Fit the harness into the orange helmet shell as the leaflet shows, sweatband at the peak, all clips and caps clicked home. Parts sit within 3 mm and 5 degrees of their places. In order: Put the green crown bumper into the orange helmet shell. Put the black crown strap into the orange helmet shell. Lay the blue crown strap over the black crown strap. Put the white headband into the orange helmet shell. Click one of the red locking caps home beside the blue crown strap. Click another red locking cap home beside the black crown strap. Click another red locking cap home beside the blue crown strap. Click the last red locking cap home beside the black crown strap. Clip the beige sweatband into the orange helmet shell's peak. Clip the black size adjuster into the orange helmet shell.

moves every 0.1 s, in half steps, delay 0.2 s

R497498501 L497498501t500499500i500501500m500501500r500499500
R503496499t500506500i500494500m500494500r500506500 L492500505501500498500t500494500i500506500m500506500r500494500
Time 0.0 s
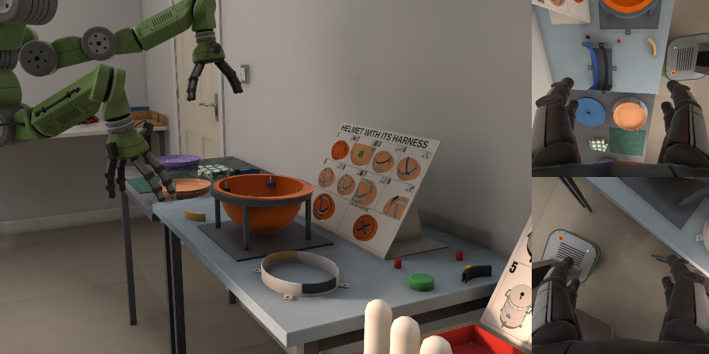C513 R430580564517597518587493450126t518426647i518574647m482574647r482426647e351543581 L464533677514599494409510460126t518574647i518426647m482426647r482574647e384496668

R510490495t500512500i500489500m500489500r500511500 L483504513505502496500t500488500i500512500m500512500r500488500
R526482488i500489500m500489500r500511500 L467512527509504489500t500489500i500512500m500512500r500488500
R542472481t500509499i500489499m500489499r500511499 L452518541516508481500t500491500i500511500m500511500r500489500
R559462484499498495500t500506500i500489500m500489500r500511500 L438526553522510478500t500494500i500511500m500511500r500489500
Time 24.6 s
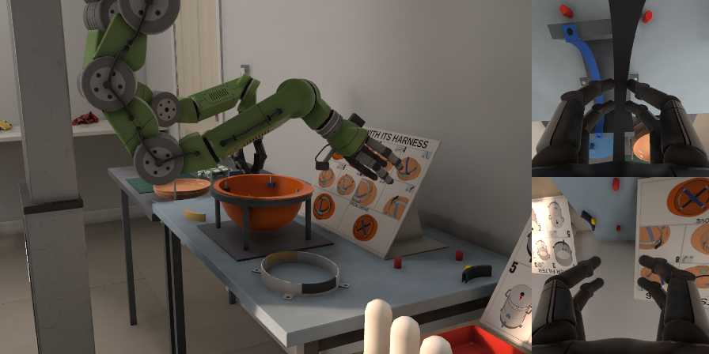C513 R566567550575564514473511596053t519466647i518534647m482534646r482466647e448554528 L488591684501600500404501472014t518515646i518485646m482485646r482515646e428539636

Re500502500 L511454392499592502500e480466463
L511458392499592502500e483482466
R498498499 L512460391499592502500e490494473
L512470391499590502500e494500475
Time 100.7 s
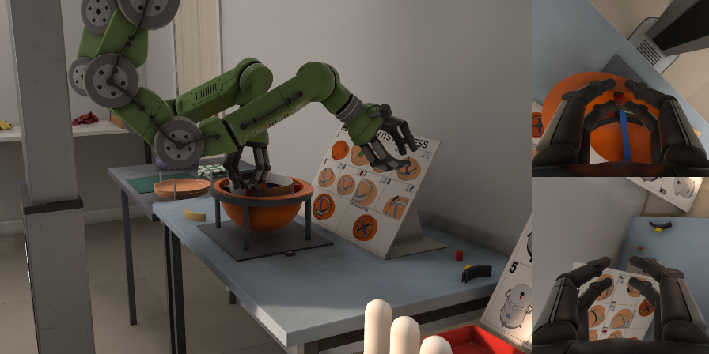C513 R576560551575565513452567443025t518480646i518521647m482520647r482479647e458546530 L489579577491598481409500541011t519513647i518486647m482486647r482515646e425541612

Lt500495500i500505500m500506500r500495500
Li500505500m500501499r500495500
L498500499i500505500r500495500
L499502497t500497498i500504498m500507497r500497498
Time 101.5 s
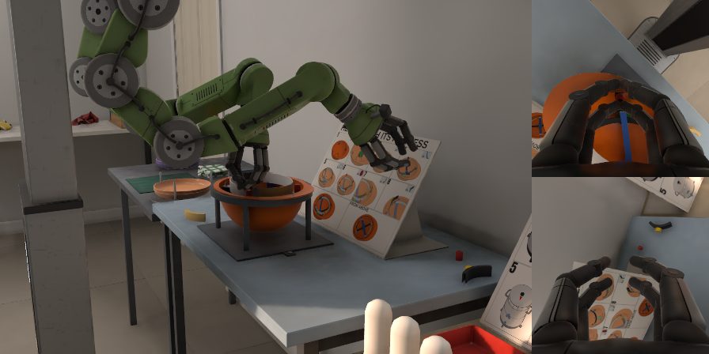C513 R576559552575565513452567443025t518480646i518521647m482520647r482479647e458546530 L490580576492598481409500541000t519505646i518493646m482495646r482507646e425542612

L495518501
L495522501m500504499r500497499
L497500501500500500500i500505498
L497498501499500502500t500497498
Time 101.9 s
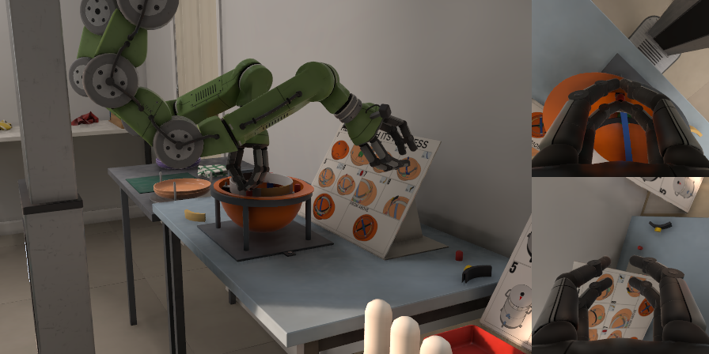C513 R575559551575565513452567443025t518480646i518521647m482520647r482479647e458546530 L490580576493598481409501541000t519505647i518492647m482495645r482507645e425542612

Lm500504499
hold
hold
Li500504498
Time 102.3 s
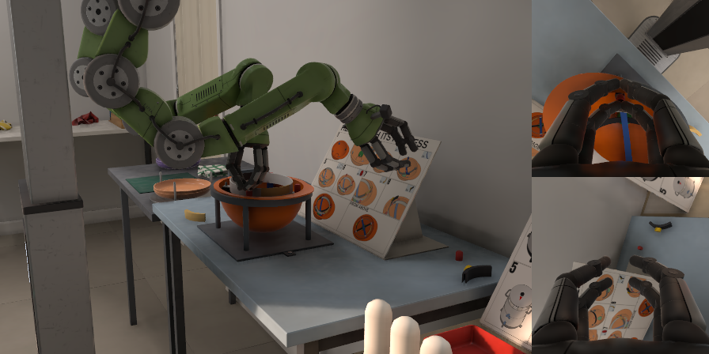C513 R576560551575565513452567443025t518480646i518521647m482520647r482479647e458546530 L490580576492598481409500541000t519505646i518492647m482495646r482508646e425542612

L498496499t500497499m500503499r500497499
L498480499t500503500i500499499m500497500r500501500
L500460500t500511500i500491500m500489500r500509500
L499450502t500516500i500486501m500484501r500513501
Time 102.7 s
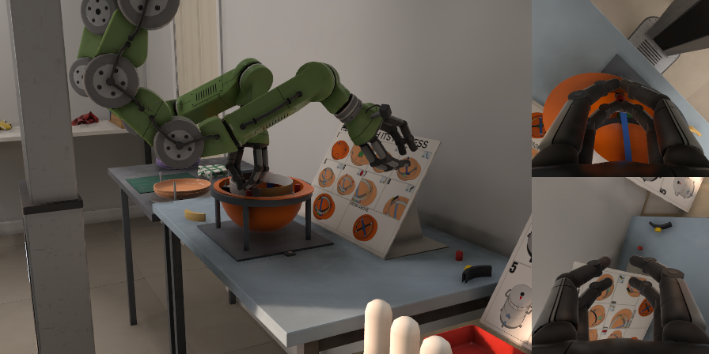C513 R576560551575565513452567443025t518480646i518521647m482520647r482479647e458546530 L490580576492598481409500541000t519505647i518492647m482495646r482508646e425542612

L497454501i500487501m500486501
L496472500i500492500
Li500497500m500497500
L497498501r500501500
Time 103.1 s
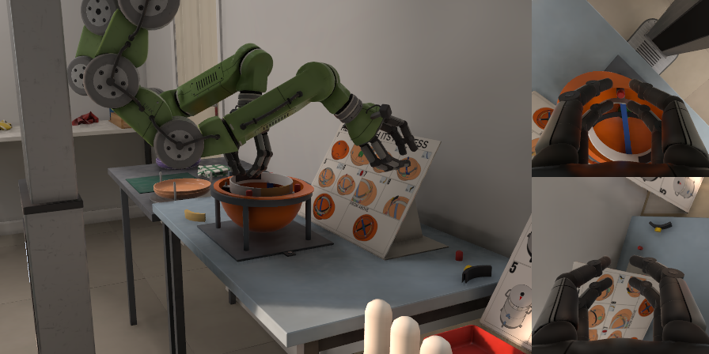C513 R576559551575565513452567443025t518480646i518521647m482520647r482479647e458546530 L490570576492598481409501541024t519520647i518480647m482481647r482519647e426537611

Re500502500 Le496480502
Lt500499500i500501500
hold
L497500501
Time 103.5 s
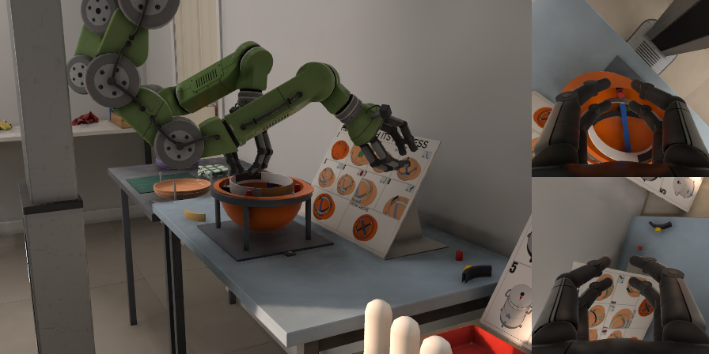C513 R576559551575565513452567443025t518480646i518521647m482520647r482479647e458547530 L490570576492598481409500541027t519521647i518478647m482479647r482521647e426534611

B500499501
B497493508
B491482520
B485469535
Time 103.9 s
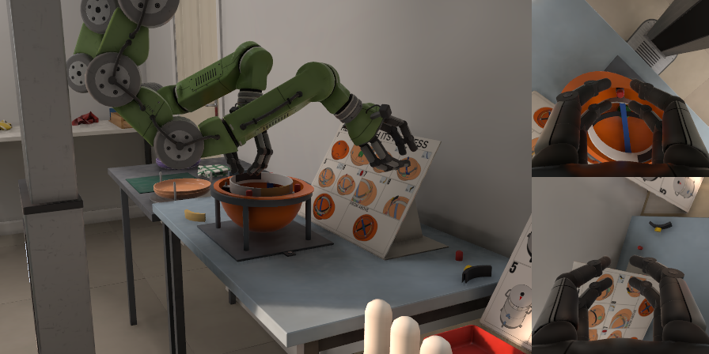C513 R576560552575565513452567443025t518480646i518521647m482520647r482479647e458547530 L490570576492598481409500541025t519520647i518479647m482479647r482521647e425533611

B481458547
B477449556
B475444562
B474441566
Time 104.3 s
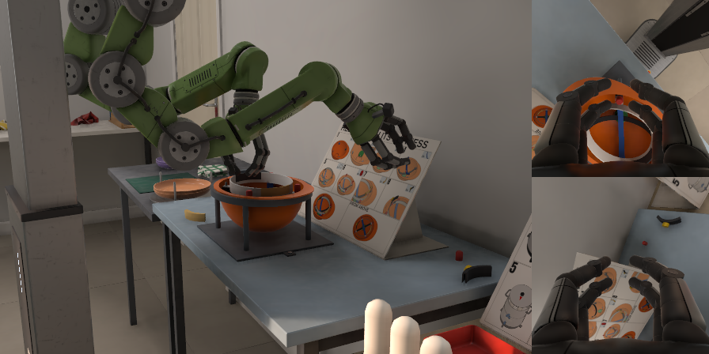C513 R576559555573565521458567438025t518480646i518521647m482520647r482479647e460547522 L488570571494598480405501531025t519520647i518479647m482479647r482521647e421533601

B475441566
B476444563
B478450556
B481459547
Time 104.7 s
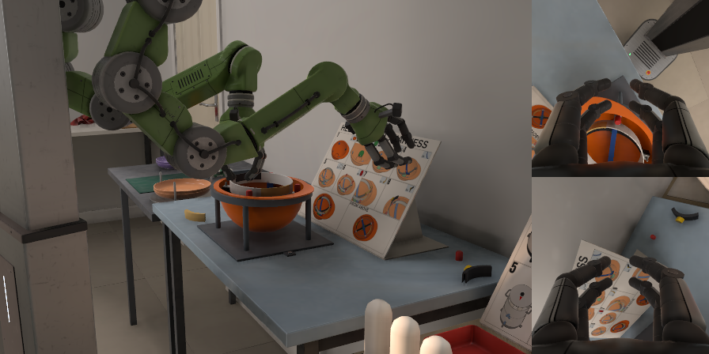C513 R577559559568565534470567432025t518480646i518521647m482520647r482479647e469547507 L487570558498598480401501513025t519520647i518479647m482479647r482521647e416533577

B486470535
B492482521
hold
hold
